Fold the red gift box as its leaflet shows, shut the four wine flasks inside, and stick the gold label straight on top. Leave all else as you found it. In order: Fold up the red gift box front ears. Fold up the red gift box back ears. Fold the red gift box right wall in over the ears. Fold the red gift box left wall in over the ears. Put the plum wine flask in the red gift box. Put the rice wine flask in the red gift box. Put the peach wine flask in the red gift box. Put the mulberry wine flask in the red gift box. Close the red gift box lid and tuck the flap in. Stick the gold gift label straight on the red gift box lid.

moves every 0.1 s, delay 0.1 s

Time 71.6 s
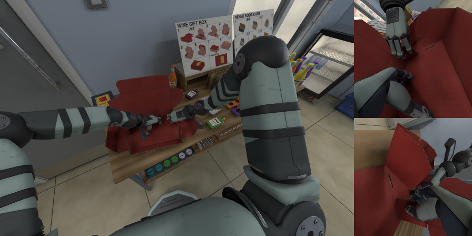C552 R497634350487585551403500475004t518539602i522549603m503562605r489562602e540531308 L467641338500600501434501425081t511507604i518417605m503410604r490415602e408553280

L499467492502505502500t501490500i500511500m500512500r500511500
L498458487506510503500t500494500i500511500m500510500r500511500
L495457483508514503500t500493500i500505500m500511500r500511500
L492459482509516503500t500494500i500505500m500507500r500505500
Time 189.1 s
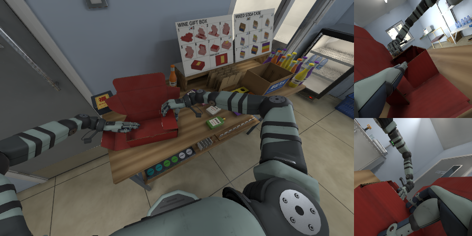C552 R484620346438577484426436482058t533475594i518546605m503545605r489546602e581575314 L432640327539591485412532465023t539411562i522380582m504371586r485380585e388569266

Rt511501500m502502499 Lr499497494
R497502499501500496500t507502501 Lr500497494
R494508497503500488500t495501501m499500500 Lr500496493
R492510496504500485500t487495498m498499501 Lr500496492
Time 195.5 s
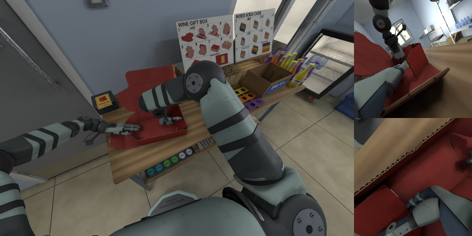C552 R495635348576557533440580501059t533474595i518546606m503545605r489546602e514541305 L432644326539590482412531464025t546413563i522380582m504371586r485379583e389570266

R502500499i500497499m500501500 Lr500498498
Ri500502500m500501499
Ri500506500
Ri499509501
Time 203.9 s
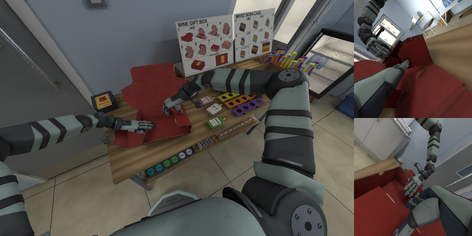C552 R490619346483598496405483475058t516476595i518546605m503546605r490546603e572551314 L448642331519598505405520475024t546413563i522379581m504373587r485378582e395558271

L475462501498500508500
L477460501497500509500
L476463501497500510500
Rt500500499 L471470501497500511500
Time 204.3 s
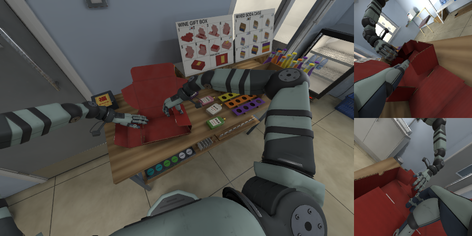C552 R490619346483599496405483475059t515474595i518546605m503546605r490546603e572551314 L440628332509600503404510475025t546413563i522379581m504372586r485378582e396547267

L464480501497500511500
L459488501497500511500
Rt503500500 L458494501497500511500
Rt504500500 L461500501497500510500
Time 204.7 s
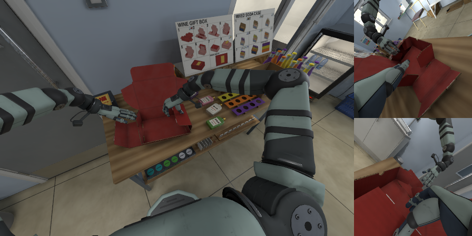C552 R490620346483598496405483475061t515473593i518546605m503546605r490546603e572551314 L424619333494600499403493475025t546413563i522379581m504372586r485378582e400539265

Rt505500500 L474514501498500507500
Rt506500499 L488527502
Rt506500499 L506526503
Rt506500500 L520515504500500501500
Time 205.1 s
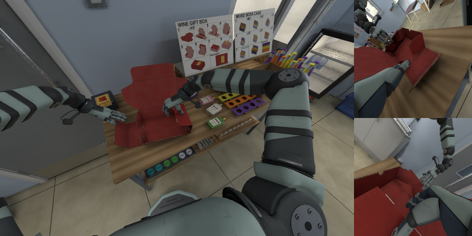C552 R490620346483598496405483475062t518472592i518546605m503546605r490546603e572551314 L413623334484599496405483475025t546413563i522379581m504372586r485378582e402541268

Rt505500500 L530506504
Rt505501499 L533502504
L532500506e509504509
Rt503501500 L528499506
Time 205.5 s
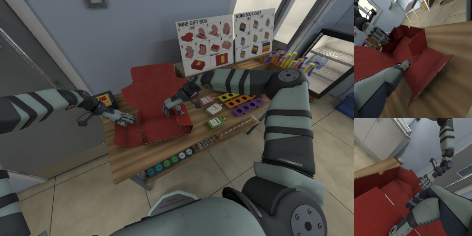C552 R490620346483599496405483475064t523469590i518546605m503546605r490546603e572551314 L421629336483598495405482475025t546413563i522379581m504372586r485378582e405542271

Rt503501500 L516493501
Rt504501501 L506485495
Rt505502501 L508478491501500498500
Rt505502500 L519476490501500496500
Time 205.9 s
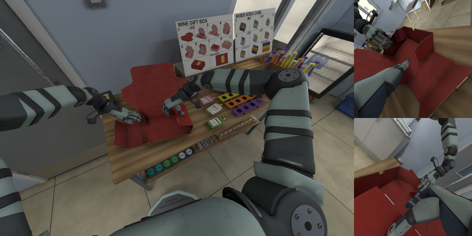C552 R490620346483599495405483475064t527469588i518546605m503546605r490546603e572551313 L430626337483598496405482475025t546413563i522379581m504372586r485378582e407540272

Rt505501500 L529475491501500495500
Rt504501500 L533477492501500495500
Rt504501500 L528483493501500496500
Rt504502500 L519489495501500497500
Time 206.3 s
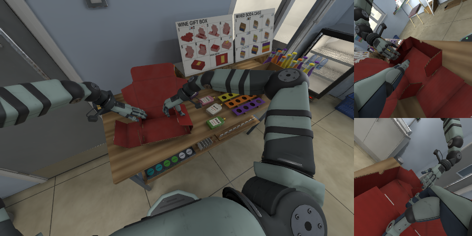C552 R490620346483599496405483475063t532470588i518546605m503546605r490546603e572551314 L441616334489599497404488475025t546413563i522379581m504372586r485378582e407535268

Rt505502500 L509494497
Rt505501500
Rt505501500
Rt505501500
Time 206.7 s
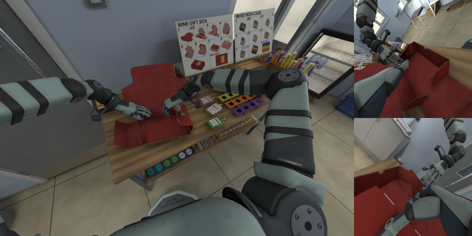C552 R490620346483598496405483475062t536471587i518546605m503546605r490546603e572551314 L446613332491600498404491475025t546413563i522379581m504372586r485378582e407533267

Rt504502500
Rt504502500
Rt504502500
Rt504502500
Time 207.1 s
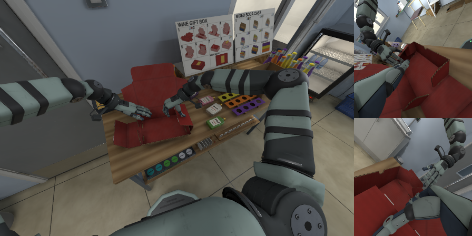C552 R490620346483598496405483475062t542471586i518546605m503546605r490546603e572551314 L446613332491600498404491475025t546413563i522379581m504372586r485378582e407533267

Rt504502500 L499500499
Rt504502499
Rt504502499
Rt504502499 L500499498
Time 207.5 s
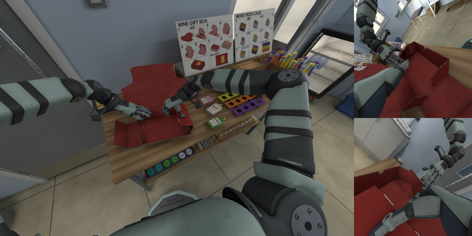C552 R490620346483598496405483475061t546472585i518546605m503546605r490546603e572551314 L446613332491600498404491475025t546413563i522379581m504372586r485378582e407533267

Rt498503504i500506500m500507500r499507500
R499496498t478511516i500516500m500516500r499516499
R498493498t464523520 L500501498500500499500
R496487498t468526516 L500503497501500497500
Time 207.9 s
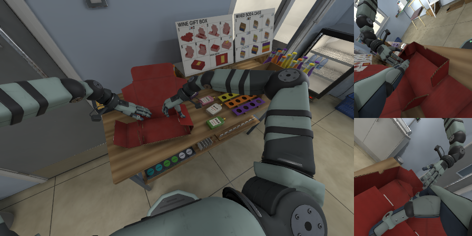C552 R490619346483598495405483475065t545475589i518551605m503552605r489552602e572551314 L446613332491600498404491475025t546413563i522379581m504372586r485378582e407533266

R495484498 L500505496501500496500
R495482499501500500500 L500507494502500494500
R499482500502500500500t498506500 L501508492502500493500
R504485502505500500500t499507500 L501510490502500492500
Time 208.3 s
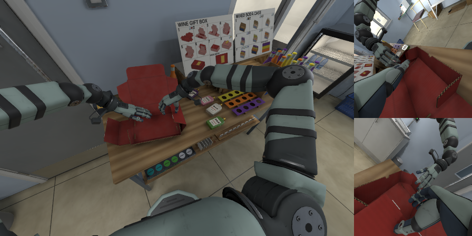C552 R489613346484599496405483475049t513500605i518561605m503562605r489562602e572548312 L446615331497600499403497475025t546413563i522379581m504372586r485378582e403535265

R509489505507501500500t500509500 L502510490503500491500
R514493509510501499500t500510500 L502512490503500491500
R518497511512501499500t500510500 L501512491503501491500
R520499512513501499500t500507499i500496499m500497499 L501512490502501491500
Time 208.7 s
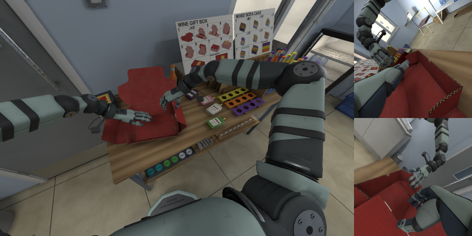C552 R492609349484599506404486475040t513509605i518561605m503562605r489562602e574544310 L447620328509600503404510475025t546413563i522379581m504372586r485378582e397541263

R521499512513501498500t500501500i499500500m500499500 L501512490502500491500
R521499512513502498500t500502500i500501500m500500501 L501511490502500491500
R520499512513502499500t500502500m500501501 L501510491502500492500
R519499512513501499500m500501500 L501508493502500493500
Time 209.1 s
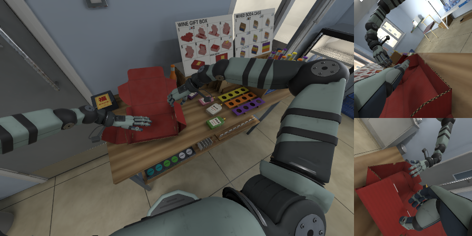C552 R501608355487596524404493474034t513514605i517561605m503561605r489562602e580542306 L448625324522597506406523476025t546413563i522379581m504372586r485378582e390548260

R518499511512501499500 L501507494502500494500
R515499508509501499500e509503496 L501504496
R510499505506501499500e507504498 L500503497501500498500
hold
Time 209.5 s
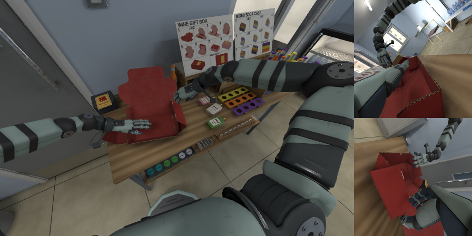C552 R508608360488591540403499475033t513517605i518562605m503562605r489562602e585542303 L449628322530595508408531477025t546413563i522379581m504372586r485378582e387552259

R501500500
hold
R500499499501500500500
hold
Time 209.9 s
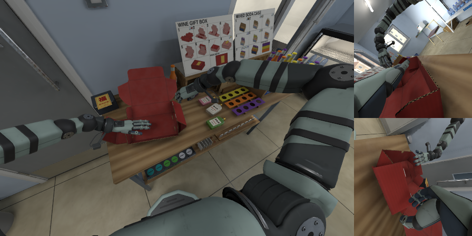C552 R509608361489590542403500476033t513517605i518562605m503562605r489562602e586542302 L449628322531595508408532477025t546413563i522379581m504372586r485378582e387553259

hold
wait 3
R499499498
hold
R499499499
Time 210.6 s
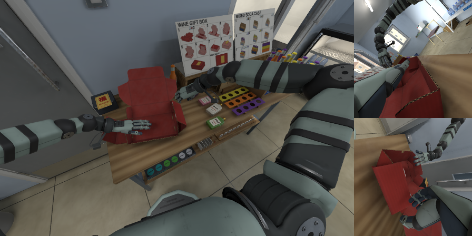C552 R509608361489590543403500476033t513517605i518562605m503562605r489562602e586542302 L449628322531595508408532477025t546413563i522379581m504372586r485378582e387553259

hold
hold
R497498497498502500500t500497500i500503500m500503500r500503500 L493499501498501499500
R493497495496504501500t500494500i500506500m500506500r500507500 L484499505496502499500
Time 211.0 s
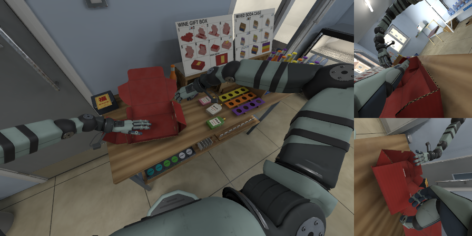C552 R509608361489590543403500476033t513517605i518562605m503562605r489562602e586542302 L449628322531595508408532477025t546413563i522379581m504372586r485378582e387553259

R486495493493508501500t500491500i500509500m500509500r500510500 L472498510493503499500
R481493491491512501500t500489500i500511500m500511500r501511500 L465497514490502498500
R477492489489514501500t500488500i500511500m500511500r501511500 L468496518489499498500
R476493488488515501500t500488500i500511500m500511500r500511500 L477496521488495500500
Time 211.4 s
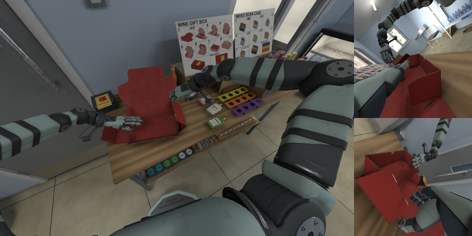C552 R502606358493594534401497489054t513507605i518573605m503573605r489573602e583540303 L437628327534594496408532476025t546413563i522379581m504372586r485378582e388556261

R474495488489516501500t500491500i500509500m500509500r500509500 L487495524487490501500
R472498488489516501500r500505500 L495495525487487502500
R470500488489516500500 L498495526487486502500
R469501488489516500500 L498495526487485502500
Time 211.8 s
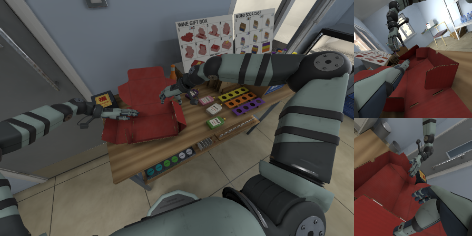C552 R491605353498598518401496513075t512496605i518583605m503583605r490583602e575537306 L432626337534593484413524457025t546413563i522379581m504372586r485378582e392560268

R469503488490516500500 L497496524488486502500
R471505488490515500500 L498498522489487502500
R476512490492512500500 L499504515493491502500
R482521493494509500500e480512511 L500509508496495501500
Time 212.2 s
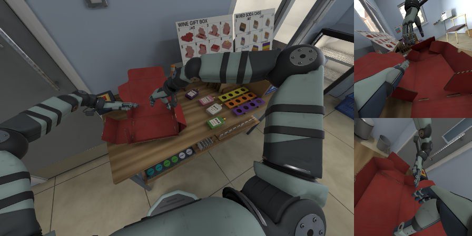C552 R479607348501600504406500535075t512496605i518583605m503583605r490583602e563535309 L431625347535590474423513438025t546413563i522379581m504372586r485378582e399563275

R490532496497505500500e486519513 L501510503
R495540498499502500500e489522513 L501508500
R497544498e491524513 L501504499
R498543498
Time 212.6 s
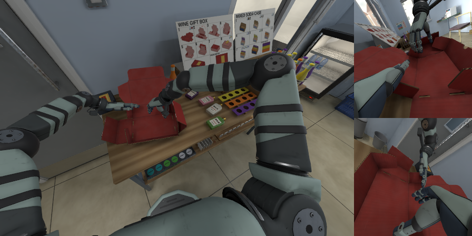C552 R474621346502600499409502541075t512496605i518583605m503583605r490583602e556541313 L431629348535590473424511436025t546413563i522379581m504372586r485378582e401566277

R499538499
R500531500
R500523499
R501517499
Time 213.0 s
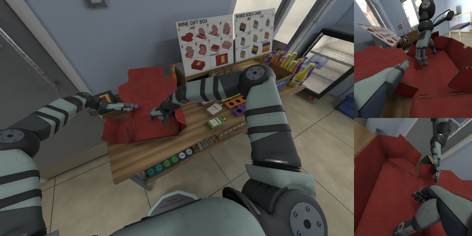C552 R474635346502600499409502541075t512496605i518583605m503583605r490583602e553550317 L431629348535590473424511436025t546413563i522379581m504372586r485378582e401566277

R501512499
R501509499
hold
hold
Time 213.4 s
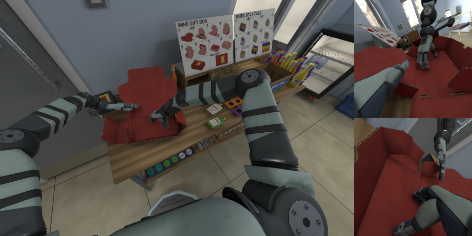C552 R473641347501600500409500541075t512496605i518583605m503582605r490583602e552554319 L431629348535590474424511436025t546413563i522379581m504372586r485378582e401566277

hold
hold
R502506499500500502500 L499503502
R502508499501499504500m501502501 L499506504500499500500
R503510498501499503500 L499508503
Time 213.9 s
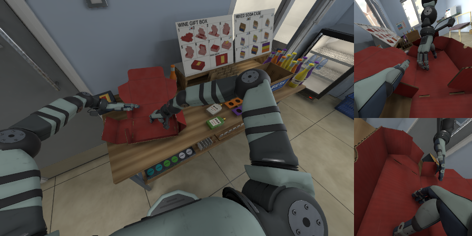C552 R473641347499600501409498541076t512495604i518583605m503582605r490583602e553554319 L430630349535590473424511436025t546413563i522379581m504372586r485378582e401567278

R504512498 L500507501
Rt501504501m500499500 L501505498
Rt501505501 L502503495
Rt501506501 L501501492500503499500
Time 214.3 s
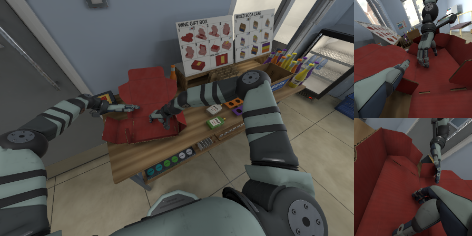C552 R473641347497600502409497541080t512492604i518583605m504584605r490583602e554555320 L430633350536590474425511435025t546413563i522379581m504372586r485378582e402570279

L501500490500505498500
R505512498t502507501 L501500488500507497500r500501501
L501500485501509496500
Rt502508502 L501501483501510495500
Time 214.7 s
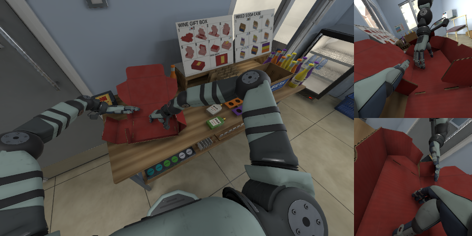C552 R473641347498600502409497541079t512492603i518583605m504583605r490583602e554555320 L430633346537589472421514440025t546413563i522379581m504372586r485378581e400570278

Rt502508502 L501501483500510495500
Rt502509502 L502503483500510495500
L502505484500510495500
Rt502510502 L501506484500510495500
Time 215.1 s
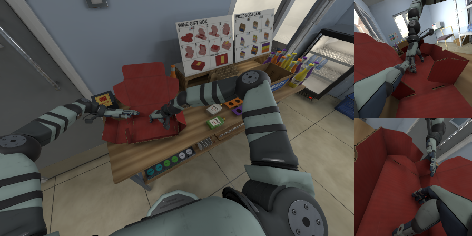C552 R473641347498600502409497541078t512493604i518583605m504583605r490583602e554555320 L430633340538587469416520450025t546413563i522379581m504372586r485378582e398571276

L500506486501509495500
Rt502510502 L501507489500508496500
Rt502511502 L501506492500506497500
L502505495500504498500
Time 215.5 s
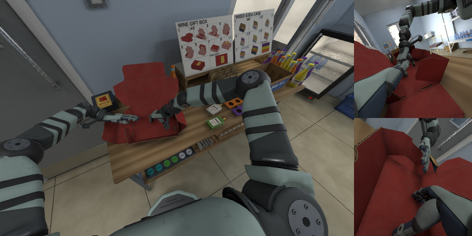C552 R473641347498600502409498541077t512493604i518583605m504583605r490583602e554555320 L430635334540584464411527464025t546413563i522379581m504372586r485378582e398575276

L501504497
Rt503512502 L501502499500501500500
hold
hold
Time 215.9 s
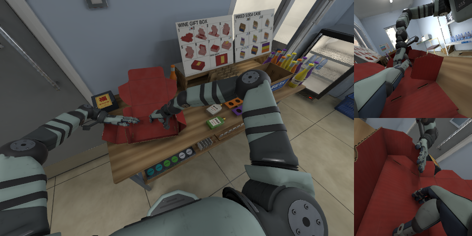C552 R473641347498600501409498541077t512494604i518583605m504583605r490583602e553555320 L430637332541583463410529467025t546413563i522379581m504372586r485379582e398577277

Rt503513502
hold
L501500501
Rt503514503
L501500501
hold
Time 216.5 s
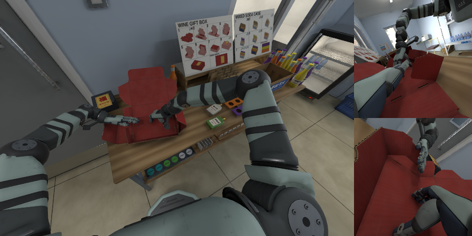C552 R473641347498600501409498541077t512494604i518583605m504583605r490583602e553555320 L430637332540584463410529467025t546413563i522379581m504372586r485379582e399577277

Rt503514502
hold
Rt501510502i500497501m500498500 L500497500501500502500
Rt500515502i499492501m500496500 L497491501504500505500
